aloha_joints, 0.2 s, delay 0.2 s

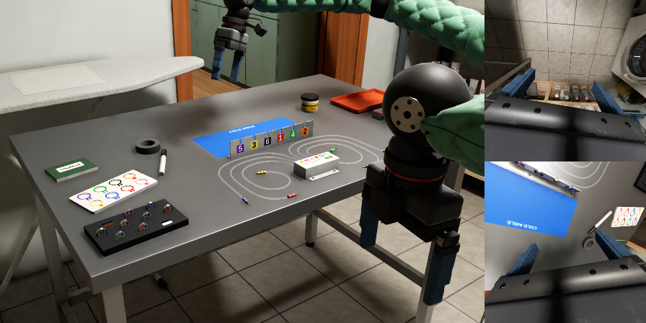R joints 19 98 -14 101 105 -76 56, 646 -713 184, 27 16 -95, 70 65 31, 110. L joints 94 38 -83 105 -85 98 -112, 745 95 168, 0 0 -100, 0 100 0, 110. Torso joints 524. Camera 1123 461 546, -37 -82 -44, -91 41 0
[1.637, 0.658, -1.450, 1.840, -1.482, 1.709, -1.950, 1.00, 0.336, 1.712, -0.244, 1.755, 1.833, -1.332, 0.971, 1.00, 0.524]

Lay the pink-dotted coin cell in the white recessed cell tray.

[1.637, 0.658, -1.450, 1.839, -1.482, 1.709, -1.950, 1.00, 0.458, 1.598, -0.338, 1.708, 1.769, -1.313, 1.166, 1.00, 0.523]
